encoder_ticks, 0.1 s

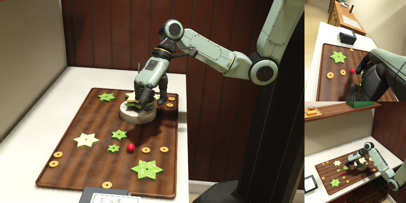R joints 45 4 112 33 -93 -40, 479 -221 123, 2 11 -99, 100 9 3, 17, tips 23 31 128, 23 81 129, 8 52 88, -14 48 79. Torso joints 735. Base. Camera 1125 385 624, -64 -61 -47, -70 71 4
2566,2095,3326,2422,991,1594,17,23,31,128,23,81,129,8,52,88,-14,48,79,735,0,0,2048

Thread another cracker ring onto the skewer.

2516,2073,3278,2417,1042,1543,20,22,28,129,23,84,131,8,52,90,-14,48,80,735,0,0,2048
